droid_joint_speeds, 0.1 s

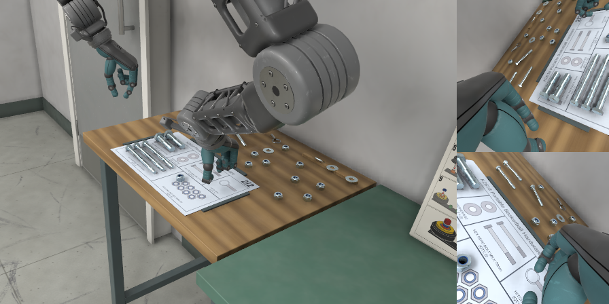R joints 16 50 -89 114 -22 -49 77, 243 -118 30, -1 0 -100, 89 45 -1, 17, tips 17 25 107, 17 69 108, 6 44 73, -10 41 65. L joints -11 83 -63 137 -17 -37 69, 182 246 129, -8 5 -100, -84 54 9, 4, tips 15 -33 124, 16 -61 126, 6 -44 74, -10 -40 66. Torso joints 531. Base. Camera -296 -847 568, 55 70 -46, 80 -59 5

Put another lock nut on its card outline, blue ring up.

[0.13, 0.36, 0.13, -0.10, 0.16, 0.35, 0.19, 0.83, 0.000, 0.000, 0.000, 0.000, 0.000, 0.000, 0.000, 0.000, 0.000, 0.000, 0.000, 0.000, -0.01, -0.01, -0.01, -0.02, -0.02, 0.01, 0.01, 0.95, 0.000, 0.000, 0.000, 0.000, 0.000, 0.000, 0.000, 0.000, 0.000, 0.000, 0.000, 0.000, 0.006, 0.000, 0.000, 0.00]
